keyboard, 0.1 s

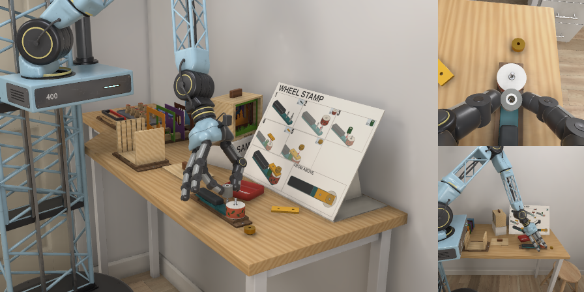R 18 529 1364, 30 79 -53, -85 -4 -53, 21, tips 0 -23 175, 30 105 171, 0 21 178, -30 105 171. Base. Camera 609, 0 30 95, 100 0 0

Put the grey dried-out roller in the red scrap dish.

> d2 r4 w6 i1 q4 j1 x15 ring 0 -1 1
